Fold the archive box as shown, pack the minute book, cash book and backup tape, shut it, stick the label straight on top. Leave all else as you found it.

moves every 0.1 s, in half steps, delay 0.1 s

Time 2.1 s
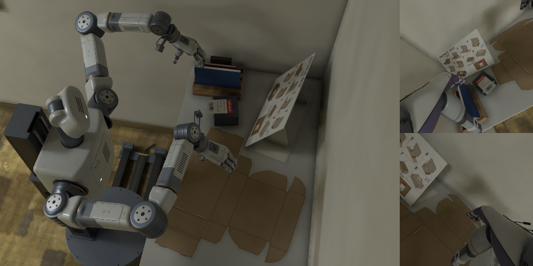C558 R504878456500600500598500479096t515488623i521606624m504606625r487607622l472604602e448836384 L478866567500600500402500521096t515512623i521394624m504394625r487393622l472396602e378839596

hold
R500496500 L500496500
R500488500e500488500 L500488500e500488500
R500478500e500476500 L500478500e500476500
R500468500e500466500 L500466500e500464500
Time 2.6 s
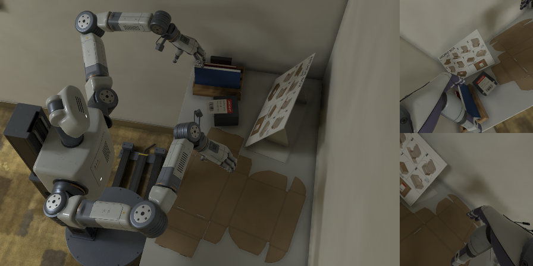C558 R504875456500600500598500479096t515488623i521606624m504606625r487607622l472604602e448833384 L478864567500600500402500521096t515512623i521394624m504394625r487393622l472396602e378836596

R500458500e500460500 L500456500e500460500
R500448500e499454502 L500448500e502458501
R500446500e499452502 L500448500e502456501
R500454500e500454500 L500456500e500456500
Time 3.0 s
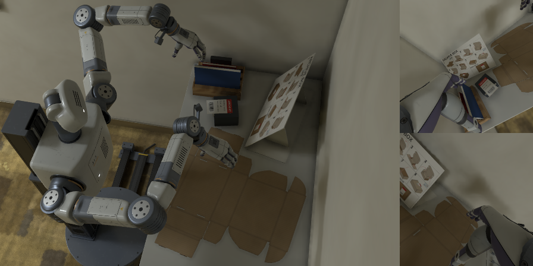C558 R504865456500600500598500479096t515488623i521606624m504606625r487607622l472604602e448824384 L478854567500600500402500521096t515512623i521394624m504394625r487393622l472396602e379828596

R500454500e500454500 L500454500e500456500
R500458500e500458500 L500458500e500456500
R500456500e500458500 L500456500e500456500
R500458500e500458500 L500458500e500458500
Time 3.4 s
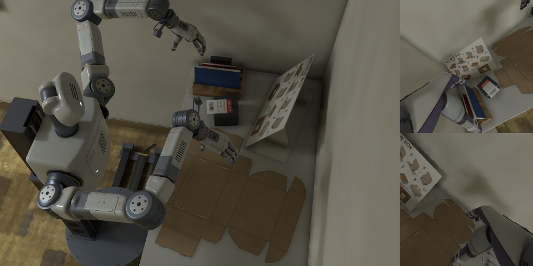C558 R504856456500600500598500479096t515488623i521606624m504606625r487607622l472604602e448815384 L478845567500600500402500521096t515512623i521394624m504394625r487393622l472396602e379818596

R500458500e500458500 L500458500e500458500
R500458500e500456500 L500458500e500458500
R500460500e500458500 L500460500e498456499
R500460500e500460500 L500460500e500458500
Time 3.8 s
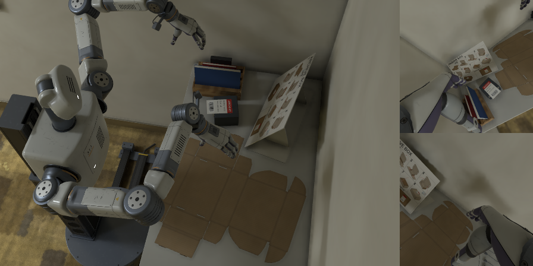C558 R504847456500600500598500479096t515488623i521606624m504606625r487607622l472604602e448806384 L478836567500600500402500521096t515512623i521394624m504394625r487393622l472396602e379810596

R500458500e500458500 L500458500e500458500
R500458500e500458500 L500458500e500460500
R500460500e500460500 L500460500e500460500
R500462500e500462500 L500462500e500460500
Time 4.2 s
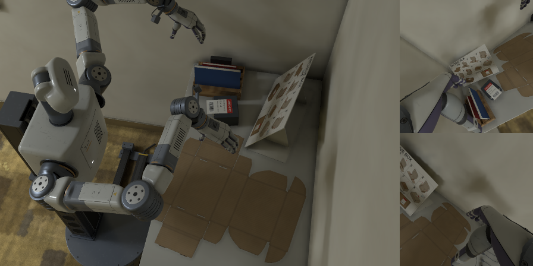C558 R504839456500600500598500479096t515488623i521606624m504606625r487607622l472604602e448799384 L478828567500600500402500521096t515512623i521394624m504394625r487393622l472396602e379803596

R500460500e500460500 L500460500e500460500
R500462500e500460500 L500462500e500460500
R500464500e501462498 L500464500e498460499
R500470500e501464498 L500468500e498460499
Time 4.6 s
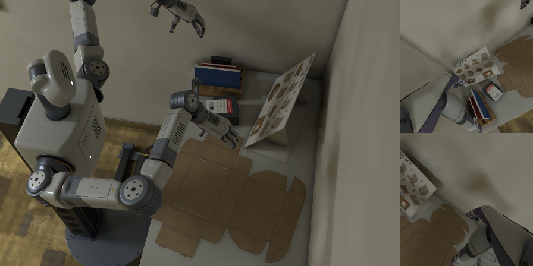C558 R504830456500600500598500479096t515488623i521606624m504606625r487607622l472604602e448789384 L478819567500600500402500521096t515512623i521394624m504394625r487393622l472396602e379793596

R500480500e501474498 L500480500e496470501
L500492500
hold
hold
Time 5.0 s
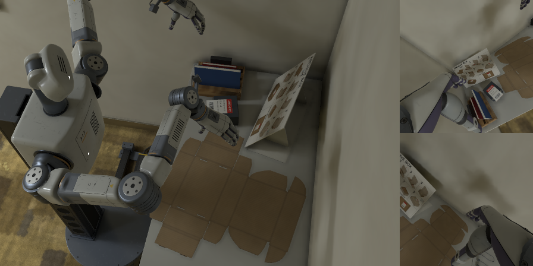C558 R504828456500600500598500479096t515488623i521606624m504606625r487607622l472604602e448786384 L478817567500600500402500521096t515512623i521394624m504394625r487393622l472396602e378789596

hold
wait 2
Li499500500m500507500r500502500
Li497500500m500533494r500520501l501508504
Li495500500m501555473r501551487l503537506
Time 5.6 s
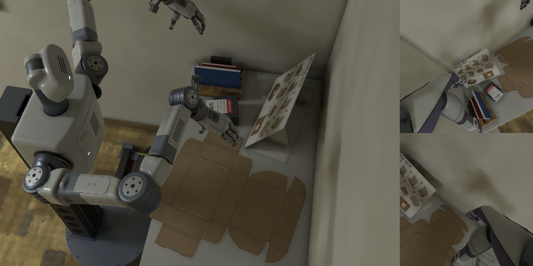C558 R504828456500600500598500479096t515488623i521606624m504606625r487607622l472604602e448786384 L478816567500600500402500521096t515512623i521394624m504395625r487394622l472396602e378789596

Li495500500m502550457r502562457l507561486
Lm502526461r502541448l506552460
Lm501508479l504525456
Lm500502493l500504471
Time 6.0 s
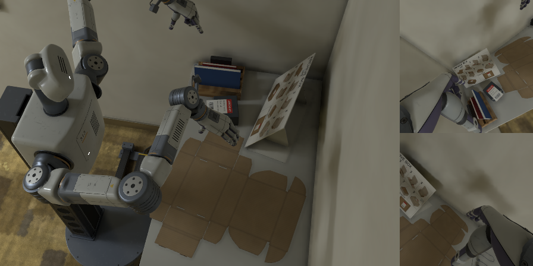C558 R504828456500600500598500479096t515488623i521606624m504606625r487607622l472604602e448786384 L478817567500600500402500521072t515512623i515395624m506455585r489460583l478458589e378789596

Lm500501495l500500492
Lm500500496r500500498l501500498
Ri499500500m500493500r500499500 Lr500500498l501500498
Ri497500500m500467494r500480501l501492504 Ll501500498
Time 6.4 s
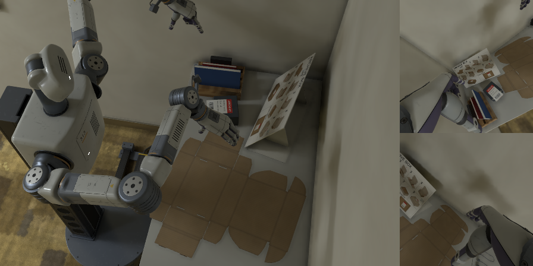C558 R504828456500600500598500479096t515488623i521606624m504606625r487607622l472604602e448786384 L478816567500600500402500521072t515512623i515395624m506457575r490460568l479462562e378789596

Ri495500500m501445473r501448487l503463506 Lr500500498l500500499
Ri495500500m502450457r502438457l507439486 Ll500499499
Rm502473461r502460447l506448460
Rl504475456
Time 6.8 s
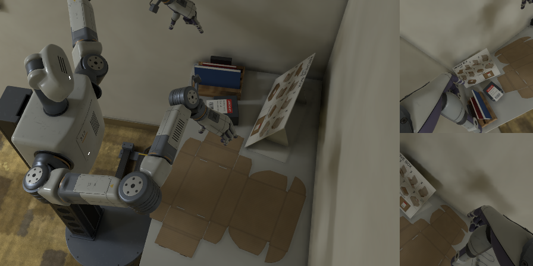C558 R504828456500600500598500479075t515488623i516605624m505551599r488553606l475564607e448786384 L478816567500600500402500521072t515512623i515395624m506457574r490460566l479461560e378789596

Rm500498493r501499488l501496474
Rm500500495r500500498
Rr500500498
R499500502502500501500r500500498l500500498
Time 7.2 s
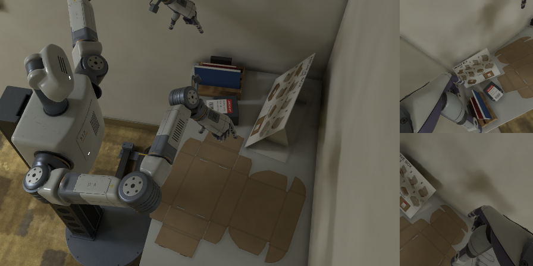C558 R504828456500600500598500479072t515488623i515605624m506543577r490540570l479538563e448786384 L478816567500600500402500521072t515512623i515395624m506457574r490460566l479461559e378789596

R497504503505500504500r500500498
R493512508510502508500r500500498l500500498e500504494
R490518516518504510500e500506494
R486522523526506516500l500500499e501510492
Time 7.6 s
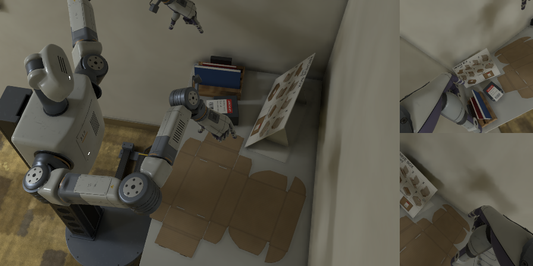C558 R504829457497600504598503479072t515488623i515605624m506544575r490540567l479539561e448787383 L478816567500600500402500521072t515512623i515395624m506457574r490460566l479461559e378789596

R480524527533508522500e500514487
R478524533538512526500e501516485
R474524538543514530500e502520484
R470518543549518534500e500522481
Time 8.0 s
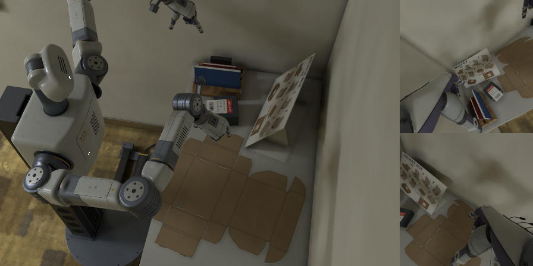C558 R499834464484595526594522476072t515488623i515605624m506544575r490540566l478539560e448789381 L478816567500600500402500521072t515512623i515395624m506457574r490460566l479461559e378789596

R469510546554524540500e499526478
R473502548558528546500e499528478
R476490549562532552500e498530476
R483478547567540557500e497534473
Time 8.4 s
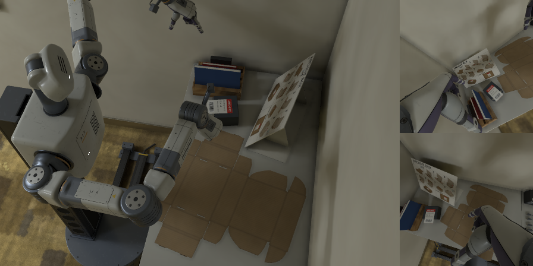C558 R492835476467566567576561477072t515488623i515605624m506544575r490540566l478539560e448796376 L478816567500600500402500521072t515512623i515395624m506457574r490460566l479461559e378788596

R494466540569546564500e497538473
R508456530569550571500e495538473
R526450517569554575500e493538472
R544448503570556579500e491538471
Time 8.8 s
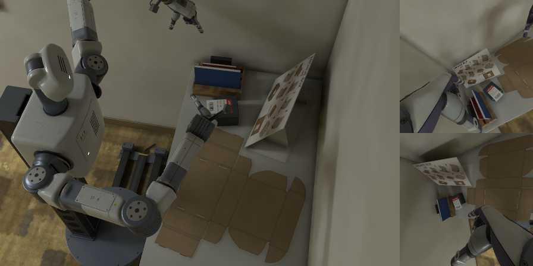C558 R492825486477510597533594498072t515488623i515605624m506544575r490540566l478539560e447803370 L478816567500600500402500521072t515512623i515395624m506457574r490460566l479461559e378788596

R563452484570558586500e489540471
R580462465568560591500e488542473
R593476448567562593500e487542470
R601494429566562597500e485540471
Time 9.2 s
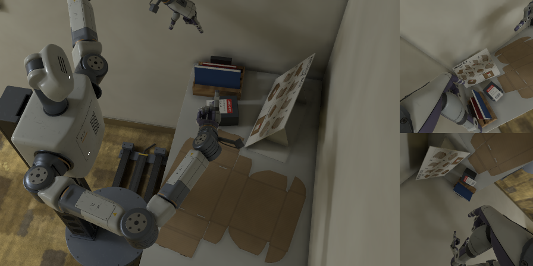C558 R505815482521467592486592536072t515488623i515605624m506544575r490540566l478539560e445809366 L478816567500600500402500521072t515512623i515395624m506457574r490460566l479461559e378789596

R600518414563560598500e484540473
R598544401563560598500e480546472
R591566392563560598500e481540474
R575586389560558595500
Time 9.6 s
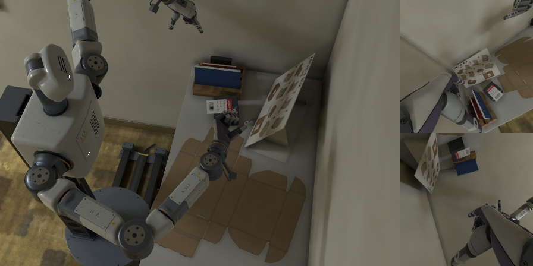C558 R531820461585475546464535586072t515488623i515605624m506544575r490540566l478539560e441819359 L478816567500600500402500521072t515512623i515395624m506457574r490460566l479461559e378789596

R559604387558558594500
R540614393557556592500
R520622399554554589500
R503626408549552585500e481530483
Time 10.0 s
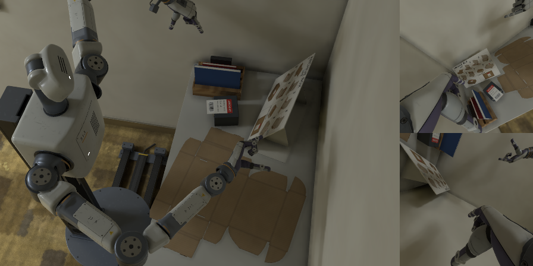C558 R543840439597521511493485599072t515488623i515605624m506544575r490540566l478539560e438824355 L478816567500600500402500521072t515512623i515395624m506457574r490460566l479461559e378789596

R486624419546550580500e477530481
R474618429542548574500e480528485
R464608439538544568500e482520485
R458594451533538562500e485518488
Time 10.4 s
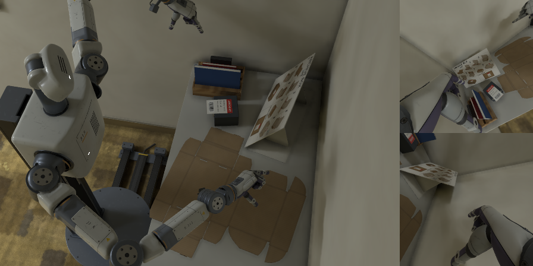C558 R538871419565576495548463579072t515488623i515605624m506544575r490540566l478539560e432831351 L478816567500600500402500521072t515512623i515395624m506457574r490460566l479461559e378789596

R454582461530534555500e485516488
R456568470523530548500
R457560477519526543500
R465546484518522534500
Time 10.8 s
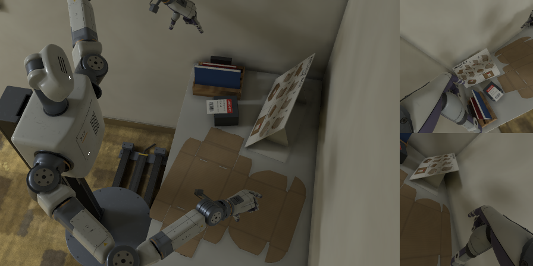C558 R529887412535594500575472560072t515488623i515605624m506544575r490540566l478539560e430833349 L478816567500600500402500521072t515512623i515395624m506457574r490460566l479461559e378789596

R472534488512518525500
R479522493509512518500
R489512496505506510500
hold
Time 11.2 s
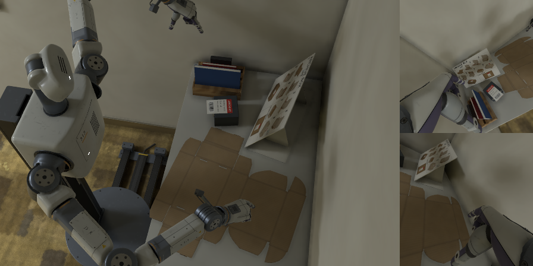C558 R522895409515599507587484546072t515488623i515605624m506544575r490540566l478539560e428836348 L478816567500600500402500521072t515512623i515395624m506457574r490460566l479461559e378789596

hold
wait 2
L504500499
L511500498501502498500
R500500500 L521502495503506497500
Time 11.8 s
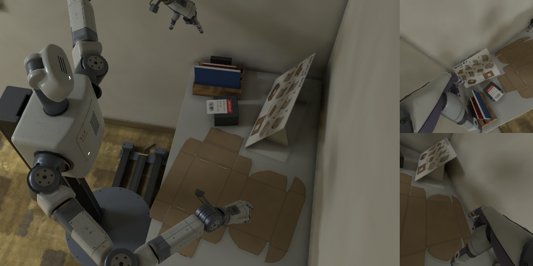C558 R522896409514599507587484546072t515488623i515605624m506544575r490540566l478539560e428835348 L478816567500600500402500521072t515512623i515395624m506457574r490460566l479461559e378789596

L530504492504508495500
L540506489505508493500
L548506485503510491500e545524511
L555506483504512489500e553532512
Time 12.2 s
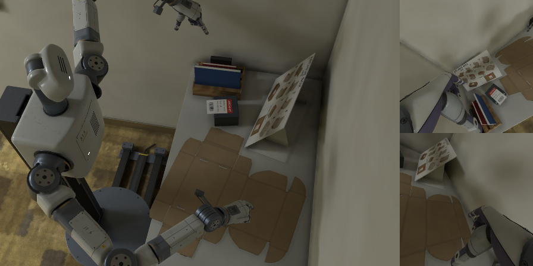C558 R522896409514599507587484546072t515488623i515605624m506544575r490540566l478539560e428835348 L484817565504600502403503525072t515512623i515395624m506457574r490460566l479461559e384790597

L562508479505512487500
L569510473505512487500
L575512467505514485500
L579514462504514482500
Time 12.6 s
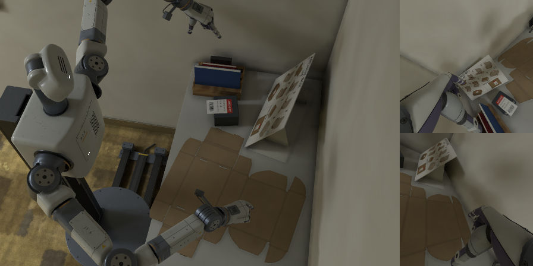C558 R522895409514599507587484546072t515488623i515605624m506544575r490540566l478539560e428835348 L497819561512599504406510534072t515512623i515395624m506457574r490460566l479461559e397797600

L580518458502514482500
L582520453500514481500
L584522449498512480500
L584524442498512480500
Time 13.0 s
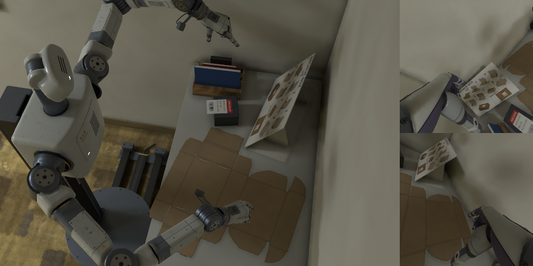C558 R522896409514599507587484546072t515488623i515605624m506544575r490540566l478539560e428835348 L514822552525597504412521543072t515512623i515395624m506457574r490460566l479461559e414808598

L583528440496510482500e577576468
L581534437494508481500e577586457
L577540436493506483500e571590449
L574544435493504483500e563590441
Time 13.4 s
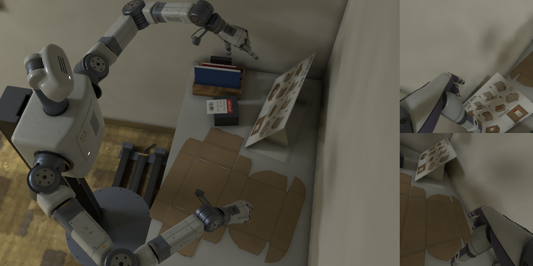C558 R522896409514599507587484546072t515488623i515605624m506544575r490540566l478539560e428835348 L532828540537593499419533549072t515512623i515395624m506457574r490460566l479461559e431824592

L568548433491502484500e555592434
L562554433490502486500e547592427
L555558434489500488500e538590422
L549564432490496492500e532588416
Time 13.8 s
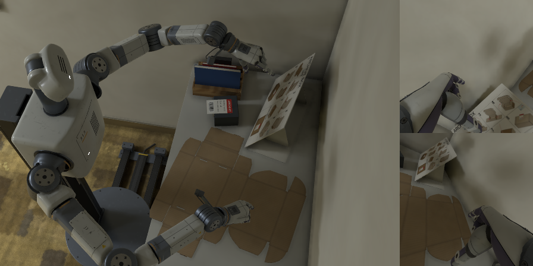C558 R522896409514599507587484546072t515488623i515605624m506544575r490540566l478539560e428835348 L547837526547588492425544548072t515512623i515395624m506457574r490460566l479461559e443843578

L542570434491494495500e522584412
L536572434491494495500e513582407
L529576436491494497500e505576406
L522578438492494499500e498568408
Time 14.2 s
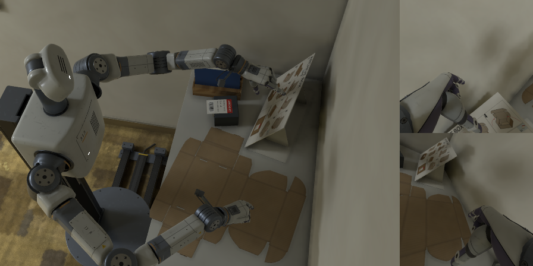C558 R522896409514599507587484546072t515488623i515605624m506544575r490540566l478539560e428835348 L556851512551585487426551543072t515512623i515395624m506457574r490460566l479461559e448861560

L514576437493494502500e493560411
L507578439494494504500e489554411
L502574441496494505500e485546416
L499572442496496505500e481540421
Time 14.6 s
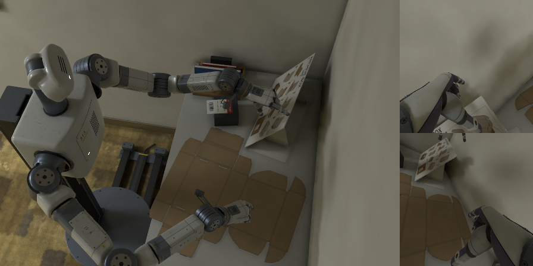C558 R522896409514599507587484546072t515488623i515605624m506544575r490540566l478539560e428835348 L559870497550585485423552536072t515512623i515395624m506457574r490460566l479461559e446876537

L495566447496496505500e481532428
L492560451496496505500e479528433
L489554454498496506500e481522440
L489548460498496506500e482518449
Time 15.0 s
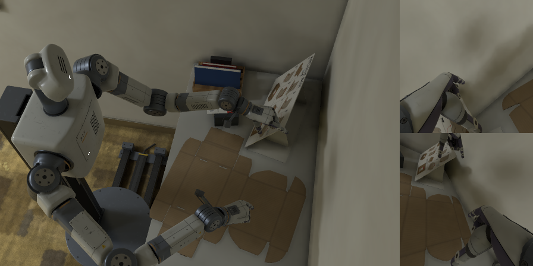C558 R522896409514599507587484546072t515488623i515605624m506544575r490540566l478539560e428835348 L558883486547587484420550533072t515512623i515395624m506457574r490460566l479461559e442882523

L488538466498498506500e485514457
L490532473e487510466
L493522478501500503500
L494514487501498503500
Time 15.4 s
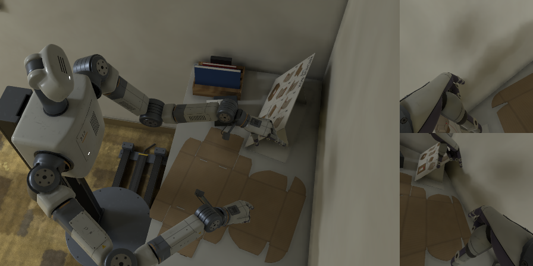C558 R522896409514599507587484546072t515488623i515605624m506544575r490540566l478539560e428835348 L556890480545588483418548531072t515512623i515395624m506457574r490460566l479461559e440884516

L498506495
hold
hold
hold
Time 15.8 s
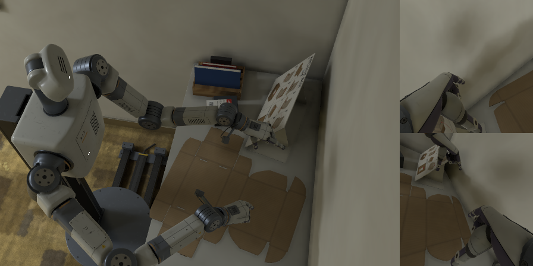C558 R522896409514599507587484546072t515488623i515605624m506544575r490540566l478539560e428835348 L555892479544588484417547531072t515512623i515395624m506457574r490460566l479461559e439884515

hold
R500542500t500508502i500490502 L501542498t500492502i500510502e497502527
R500586500t500512502 L501584498t500488502e495502551
R500612500t500512501i500491501 L501612503t500488501i500509501e495500556
R504606501t500509500i500495500 L501608503t500491500i500505500e498498531
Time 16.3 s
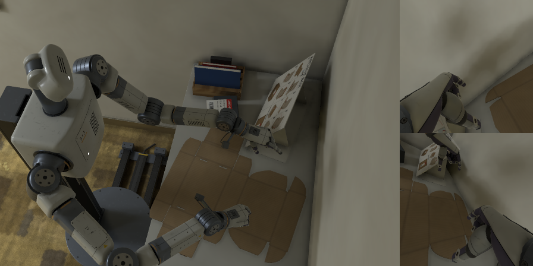C558 R521907409514599507587484546058t515497625i515596626m506544575r490540566l478539560e428839349 L556903478544588484417547531058t515503625i515404626m506457574r490460566l479461559e438885519

R501608498t500502500i500496500 L500610500t500498499i500504500e497500508
R499602497t500499500i500499500 L501600498t500501500i500501500e502500494
R501584498t500508500i500491500m500500498r500500499l501501498 L501584498t500492500i500510500m500500499r500499499l500500499e507498492
R502560501t500502500i500498500m500500499r500501500l500500499 L500560500t500499500i500501500m501500500r500499500l500501500e508496494
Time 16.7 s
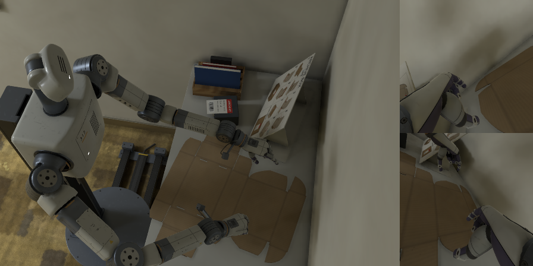C558 R522928409514599508587484546052t515501625i515592626m506544574r490540566l478539560e429849356 L556925478544588484417547531051t515499625i515408626m506457574r490460566l479461559e438884523

R502532501t500509500i500490500m500500499r500500499l500500499 L499532502t500490500i500508500m500500499r500500499l500500499e505496498
Rt500497500i500503500m500500501r500500501l500500501 Lt500503500i500496500m500500501r500500501l500500501e503498499
Li500497500
Rt500496499
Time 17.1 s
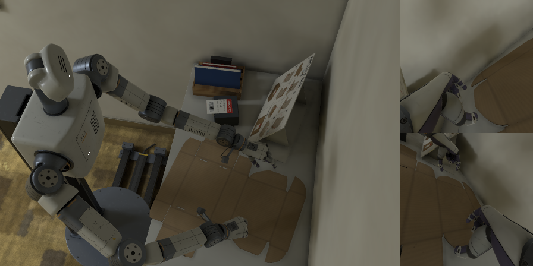C558 R522934409514599507587484546044t515506625i515587626m506544574r490540566l478539559e430852360 L556931478544588484417547530044t515493625i515412626m506457574r490460566l478461559e439884522

hold
R500500500
R500508500 L500508500
R498520499 L499522497
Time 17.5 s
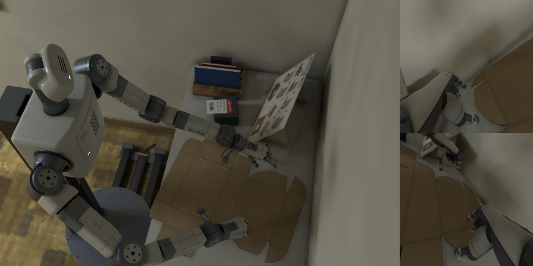C558 R522935409514599507587484546048t515504624i515590626m506544574r490540566l478539560e430853361 L556931478544588484417547530048t515497625i515410626m506457575r490460567l478461560e440884522

R498530499 L499530497
R500530500 L500528500
R496520499 L494520500500504500500
R485508499500498500500 L480512497503510503500
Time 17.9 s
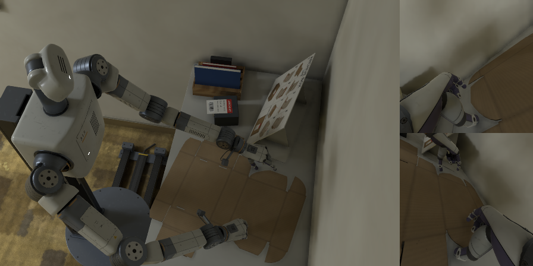C558 R522939409514599508587484546049t515503624i515590626m506544574r490540566l478539560e430855363 L556936478544588484417547531048t515497625i515410626m506457575r490460567l478461560e441883521

R472510496500496500500 L461512495506518506500
R460508494500494500500t501498501 L446510490507526509500t500504499
R450508493500492500500t501496501 L434512490509530512500t500505499
R448508492500492500500t501494500 L428512488509532512500t501507499
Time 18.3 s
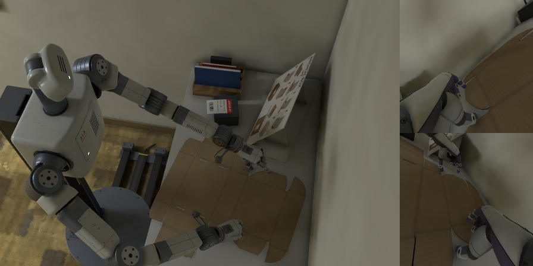C558 R516939408514599508586484549044t514508625i515590626m506544574r490540566l478539560e427855360 L547937477538591482421542544044t514492625i515410626m506457575r490460567l478461560e440882530

R448510492500494500500t501493500 L426512487509532512500e496482566
R448510492500494500500t501492500 L426512489509532512500t502508500e498480561
R446510492501492503500t501492500 L424512488509532512500t502508500e500476555
R446510492501492503500t502492499 L423514490509532512500t503508500e504474548
